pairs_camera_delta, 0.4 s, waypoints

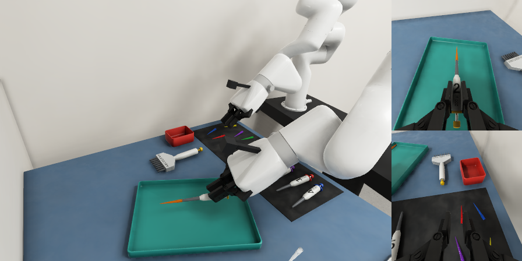R 119 -38 880, -68 73 2, -39 -38 84, 22. L 54 132 572, -79 56 23, -15 -55 82, 15. Camera 464, 1 -87 -49

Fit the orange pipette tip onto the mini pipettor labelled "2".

R: position x=+6 y=-1 z=+12 rotation rx=+2.7 ry=-2.1 rz=+3.8 | L: position x=-7 y=+15 z=-10 rotation rx=-4.5 ry=+2.8 rz=+2.7 grip=-15
